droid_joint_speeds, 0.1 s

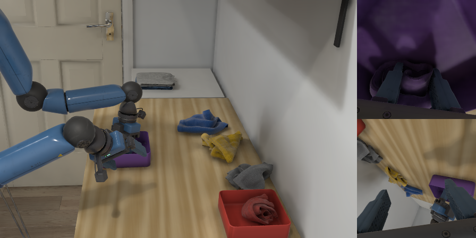R joints -8 -6 119 30 -75 -80, 496 -48 952, 50 56 -66, -85 16 -51, 89. L joints 7 13 83 7 -106 -144, 477 240 802, -16 -14 -98, 67 -74 0, 44. Torso joints 707. Base. Camera 501 -1135 1590, 11 90 -43, 99 -11 3

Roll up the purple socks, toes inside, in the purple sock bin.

[0.00, 0.00, 0.00, 0.00, 0.00, 0.00, 0.05, 0.00, 0.00, 0.00, 0.00, 0.00, 0.00, 0.59, 0.000, 0.000, 0.000, 0.00]
